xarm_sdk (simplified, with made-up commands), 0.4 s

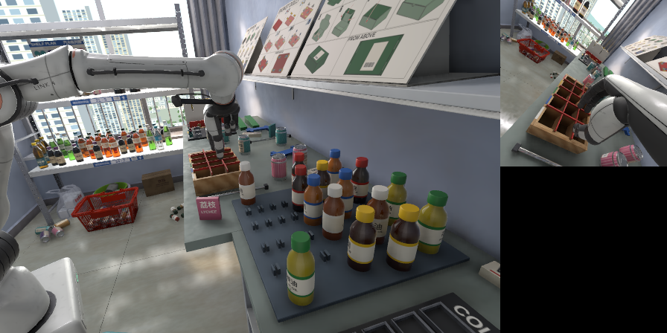R 663 -9 975, 7 15 -99, 42 89 17, 40, tips 21 36 177, 34 97 178, 8 97 178, -14 58 91, -31 56 81. Base. Camera 291 -667 1219, 55 74 -39, 78 -63 -8
arm.set_servo_cartesian([663.2, -9.2, 975.0, 170.5, 0.1, 154.5])
arm.set_gripper_position(247)
arm.move_thumb(21.1, 36.1, 176.6)
arm.move_index(33.8, 96.8, 177.7)
arm.move_middle(8.4, 97.1, 177.8)
arm.move_ring(-13.8, 57.9, 91.3)
arm.move_little(-30.6, 56.2, 81.3)
base.move(0.0, 0.0, 0.0)

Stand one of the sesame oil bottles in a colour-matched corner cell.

arm.set_servo_cartesian([661.6, -34.3, 988.8, 169.9, 0.5, 138.9])
arm.move_thumb(21.1, 35.6, 176.6)
arm.move_index(33.8, 96.7, 177.7)
arm.move_middle(8.4, 97.2, 177.8)
arm.move_ring(-13.8, 57.3, 93.5)
arm.move_little(-30.4, 55.7, 84.2)
